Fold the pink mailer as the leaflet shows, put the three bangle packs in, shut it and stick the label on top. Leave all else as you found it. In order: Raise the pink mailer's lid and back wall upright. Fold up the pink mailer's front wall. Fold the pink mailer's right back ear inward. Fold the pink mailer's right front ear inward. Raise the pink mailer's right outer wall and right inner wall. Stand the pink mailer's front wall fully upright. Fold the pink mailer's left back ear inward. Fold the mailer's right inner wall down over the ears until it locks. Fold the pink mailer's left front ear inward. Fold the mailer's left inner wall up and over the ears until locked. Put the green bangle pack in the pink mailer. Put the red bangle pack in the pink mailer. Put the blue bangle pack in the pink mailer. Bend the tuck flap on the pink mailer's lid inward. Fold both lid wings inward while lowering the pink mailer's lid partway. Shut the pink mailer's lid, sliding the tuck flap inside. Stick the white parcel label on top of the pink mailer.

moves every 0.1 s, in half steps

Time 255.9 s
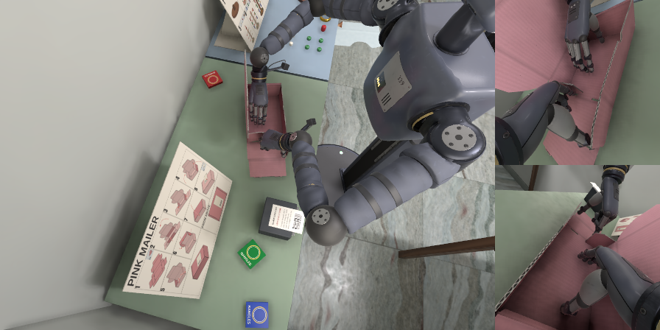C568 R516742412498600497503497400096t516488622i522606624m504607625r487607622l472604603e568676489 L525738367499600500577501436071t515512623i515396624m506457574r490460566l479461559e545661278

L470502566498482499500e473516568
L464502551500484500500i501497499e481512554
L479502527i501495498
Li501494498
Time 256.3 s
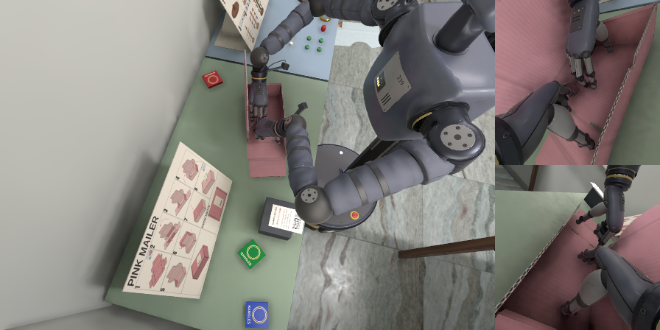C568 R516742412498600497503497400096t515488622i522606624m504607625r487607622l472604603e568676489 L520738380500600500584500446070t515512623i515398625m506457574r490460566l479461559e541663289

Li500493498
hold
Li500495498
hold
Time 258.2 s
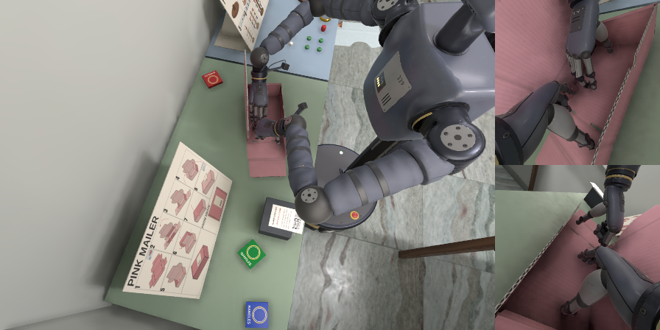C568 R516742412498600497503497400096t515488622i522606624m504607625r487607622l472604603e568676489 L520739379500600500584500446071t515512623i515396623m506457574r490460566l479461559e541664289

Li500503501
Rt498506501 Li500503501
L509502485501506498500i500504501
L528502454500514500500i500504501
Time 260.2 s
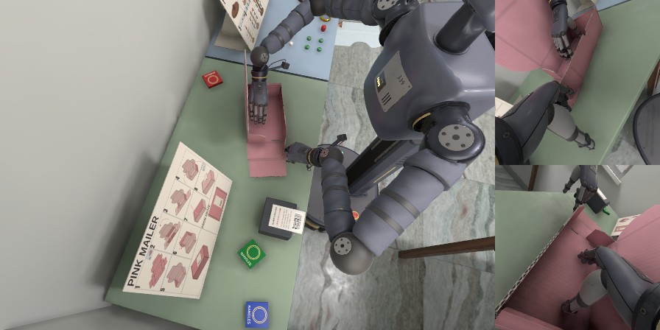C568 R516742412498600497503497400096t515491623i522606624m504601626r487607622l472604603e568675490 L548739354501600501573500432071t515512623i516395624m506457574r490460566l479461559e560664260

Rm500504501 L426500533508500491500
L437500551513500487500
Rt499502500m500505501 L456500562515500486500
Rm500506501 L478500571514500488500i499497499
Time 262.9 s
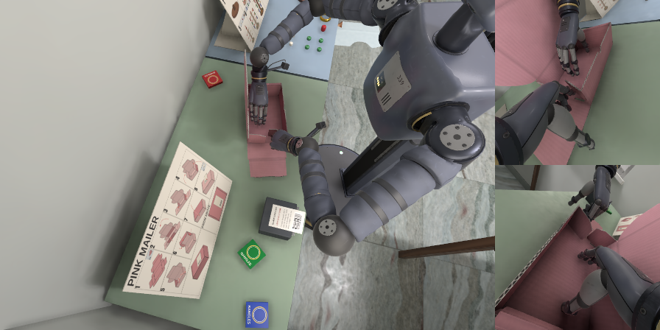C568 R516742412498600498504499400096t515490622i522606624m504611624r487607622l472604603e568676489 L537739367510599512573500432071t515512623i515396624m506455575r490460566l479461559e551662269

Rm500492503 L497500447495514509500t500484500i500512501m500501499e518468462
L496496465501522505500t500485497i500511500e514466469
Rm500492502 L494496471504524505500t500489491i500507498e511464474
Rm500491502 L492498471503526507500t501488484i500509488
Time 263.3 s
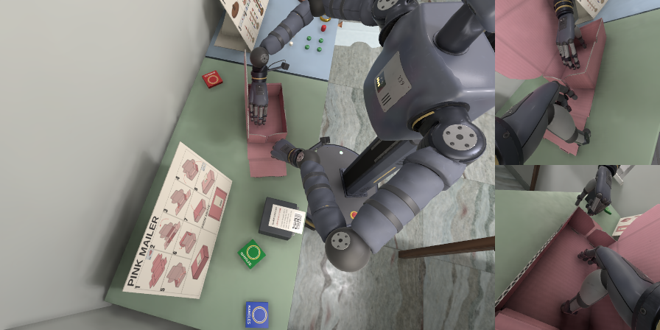C568 R516742412498600498504498400096t515490623i522606624m504610625r487607622l472604603e568676489 L537738357506599510563504422045t515493620i515410625m506456574r490460566l479461559e555655261

L490498470503526507500t501491489i501511486
Rm500490503 L486500473504524505500t499494501i501509495m500500499r500500499l500500499
Rt502503500m500489503 L480502476504524505500t499499498i500500495m500501500r500500501l501500500
Rt502503501 L477504479502526504500t500498497i500501499m500501500r500501500
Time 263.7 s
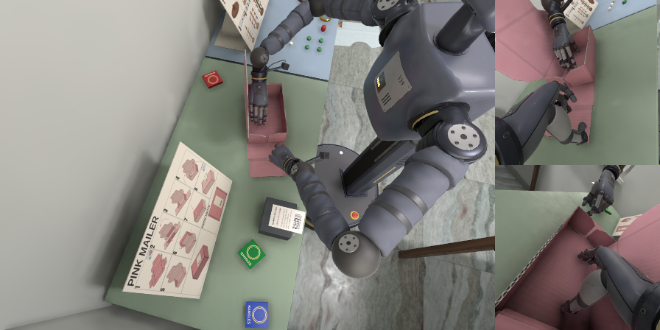C568 R516742412498600498504498400096t515489622i522606624m504610624r487607622l472604603e568676489 L534737350503599512547510412030t515484613i516421615m506457574r490460565l479461559e555646259

Rm500488503 L474506482502526504500t501491495i501508497m500500498r500500498l500499498
L470508484503524507500t500501499i500500497m500499500r499500500l500500501
Rm500487503 L469508486503524507500t500498500i500504497m500500499r500500499l500500499
Rt503503500 L470508489504526505500t500505499i500496496m500500502r500500501l500500501
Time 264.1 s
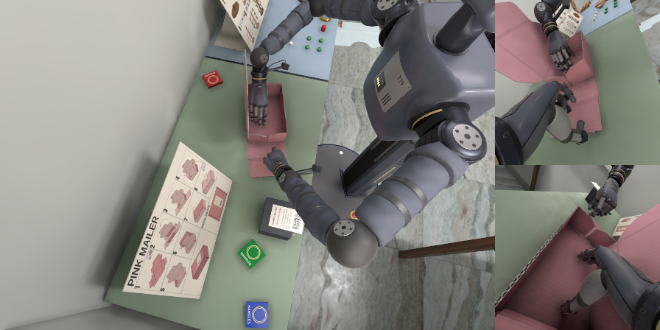C568 R516742412498600498504498400096t515489623i522606624m504609624r487607622l472604603e568676489 L529739346501599514528514405026t516481608i516424610m506456573r490460565l479461559e550637265

Rm500486503 L468508490502526504500m500500501
Rt503504501 L468508490501524505500r500500501e483486525
Rm500485503 L470508489503524507500e491502515
Re499508497 L474508489502520504500e493506512
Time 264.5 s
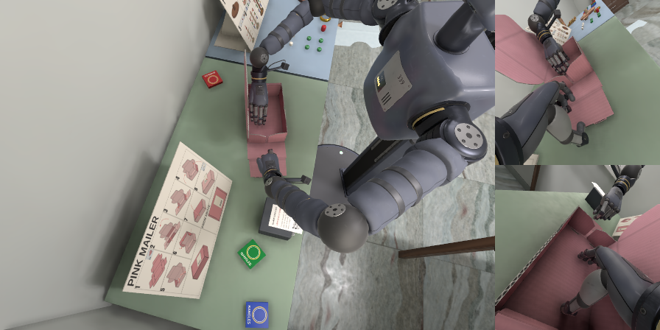C568 R516742412498600498504498400096t515489622i522606624m504609624r487607622l472604603e568676489 L523739344499599516511516402030t516484607i516422607m506457574r490460566l478461559e546634271

Rm500484503 L484504495502512501500e495502509
Rm501484504
L499504502
Rm500483504
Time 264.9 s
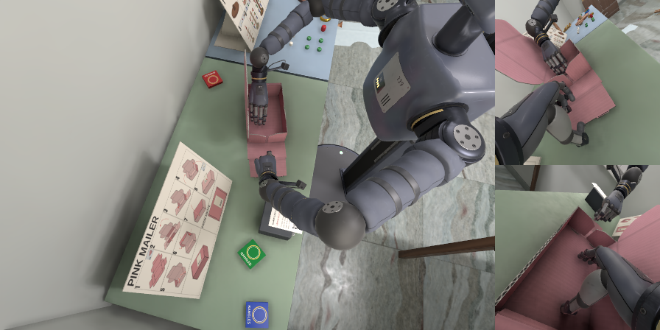C568 R516742412498600497504497400096t516488622i522606624m504609625r487607622l472604603e568676489 L521740343499598518503518402030t516484607i516422607m506456574r490460566l478461559e545635272

Rt502504501
Rm500482503
hold
Rm500482503
Rm501481502
hold
hold
Rm500480502
hold
hold
Rt502505501m501480503
Rm501479503
hold
Rt501505501
Rm501478502
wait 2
Rm501477502
Rt502505501
hold
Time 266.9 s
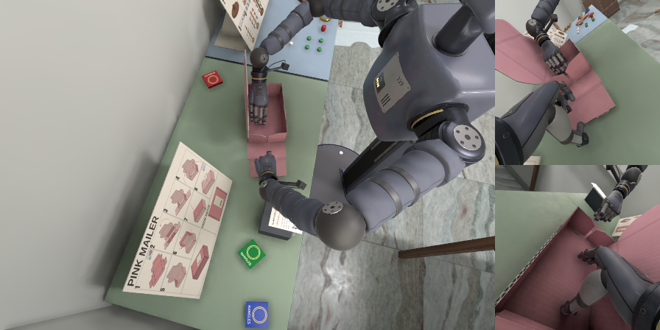C568 R516742411498600497504497400096t515488622i522606624m504607625r487607622l472604603e568676489 L521740343499598518503518402030t516484607i516422607m506456574r490460566l478461559e545635272

hold
Rm500478502
hold
Rm500481503
Rm500483503
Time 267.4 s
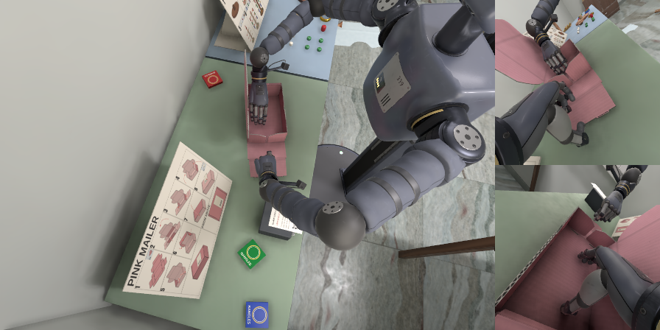C568 R516742412498600497504497400096t515488622i522606624m504602625r487607622l472604603e568676490 L521740343499598518503518402030t516484607i516422607m506456574r490460566l478461559e545635272

hold
Rm500486503
hold
Rm500487503
Rm500488503
Rm500489503
Rm500490502
Rm499491502
hold
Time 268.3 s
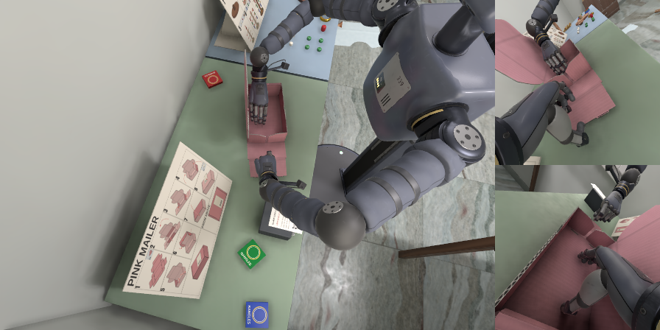C568 R516742412498600497504497400096t515489622i522606624m504603626r487607622l472604603e568676490 L521740343499598518503518402030t516484607i516422607m506456574r490460566l478461559e545635272

Rm499492502
Rm499493502
Rm499494502
hold
Rt503503501m499495502
Rm499496502
hold
Rm499497502
Rm499498502
hold
Rm499499502
L497502501
Rm499500502
Rm499501502
hold
Rm499501502
Rm499502501
hold
Rm499503501
hold
Rm499503501
Rm499504501
hold
hold
Rt503501500m498505501
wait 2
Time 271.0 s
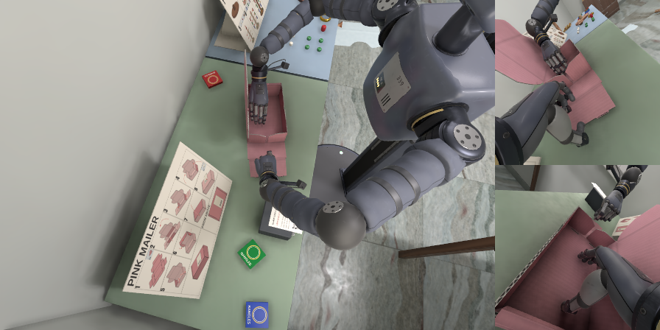C568 R516742413498600497504497400096t515492623i522606624m504605626r487607622l472604603e568676490 L521740343499598518503518402030t516484607i516422607m506456574r490460566l478461559e545635272

Rm498505501
hold
Rm498506500
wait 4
Rm498506500 L497504501
L496512502
Rm498507500 L498522503
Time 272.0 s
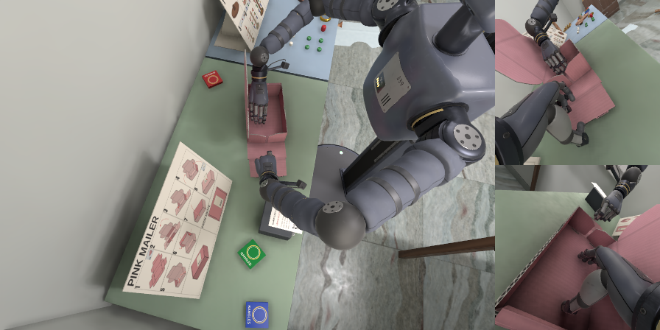C568 R516742413498600498504498400096t515492622i522606624m504606625r487607622l472604603e568676490 L521741343499598518503518402030t516484607i516422607m506456574r490460566l478461559e545635272

Re500508493 L500528504e502528497
L500526504e502528497
L498516508e502518501
L495508511
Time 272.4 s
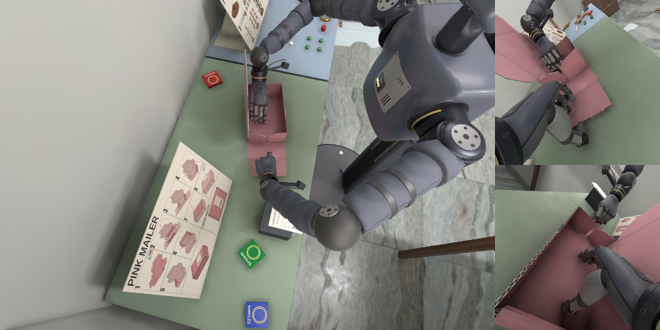C568 R516742413498600498504498400096t515492622i522606624m504606625r487607622l472604603e568675490 L522745344499598518503518402030t516484607i516422607m506456574r490460566l478461559e545640272

R504532500 L495506516
R505532499m498507500 L499506518
R504530498m498506501 L498506522t499498499
R504530498 L499506525
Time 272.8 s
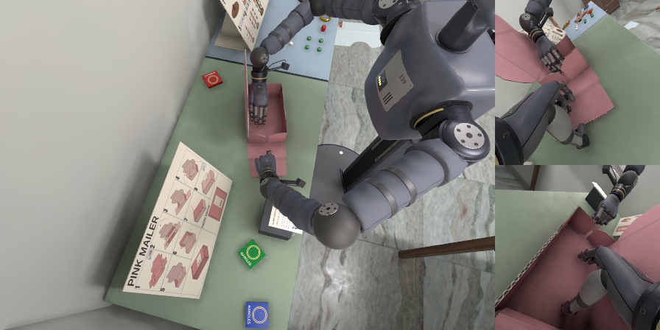C568 R516742412498600498504498400096t516489622i522606624m503610625r487607622l472604603e568675489 L521745346498599517504517401034t517488608i516422607m506456574r490460566l478461559e544640273

Rm499503501
Rm500500501 L499506521t498494498
Rm500497502 L500504516t498494498
Rm501494502 L499498513t498493498
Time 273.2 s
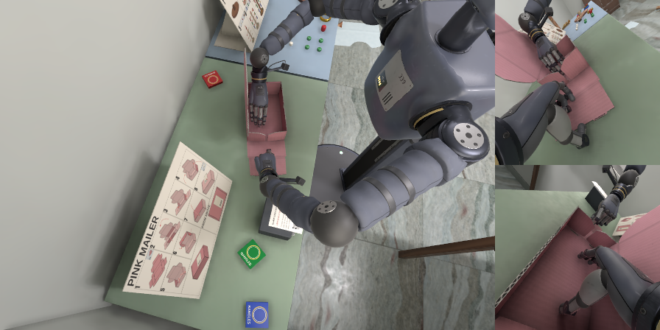C568 R516742412498600498504498400096t518487622i522606624m502615624r487607622l472604603e567675489 L521745347499599517504517401032t516487608i516422607m506456574r490460566l478461559e544640274

Rt500505501m501492503 L499490513
Ri499500500m502490503 L499484513
Rm502489503 L499482513
Rt499505501m501488503 L498482515t499495497
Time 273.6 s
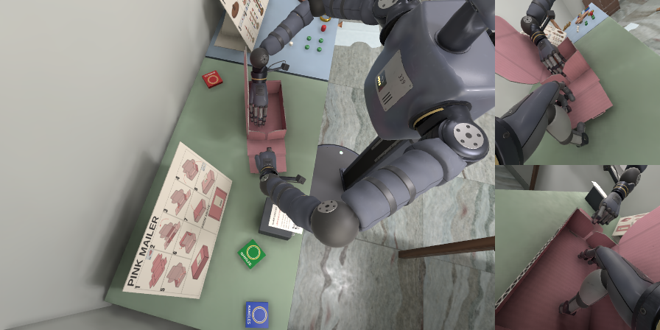C568 R516742411498600498504498400096t518488622i521606624m503613624r487607622l472604603e567675489 L521743348499598517504517402030t516484608i516422607m506456574r490460566l478461559e544638273

Rm501488503 L496482514
Rm501488503 L497484517
Rt499505501m501487503 L499484518t498497498
Rt498505501m501487503 L497484517
